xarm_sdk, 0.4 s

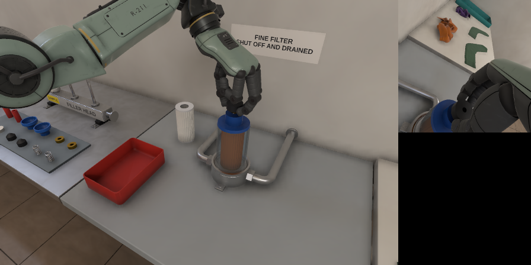R 459 -392 228, -1 -1 -100, -45 -89 1, 30, tips 19 31 148, 30 80 149, 8 81 150, -13 49 78. Camera -37 -446 504, 78 22 -59, 26 -97 -2
arm.set_servo_cartesian([458.6, -391.6, 227.8, 179.5, 0.1, -26.5])
arm.set_gripper_position(224)
arm.move_thumb(19.5, 31.0, 148.3)
arm.move_index(30.3, 80.5, 149.4)
arm.move_middle(8.3, 80.5, 149.8)
arm.move_ring(-13.4, 48.6, 78.3)

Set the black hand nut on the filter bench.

arm.set_servo_cartesian([458.7, -391.1, 232.3, 179.8, 0.1, -16.2])
arm.set_gripper_position(97)
arm.move_thumb(22.5, 64.1, 136.8)
arm.move_index(28.6, 63.0, 144.2)
arm.move_middle(6.8, 62.9, 142.3)
arm.move_ring(-13.3, 48.6, 73.2)
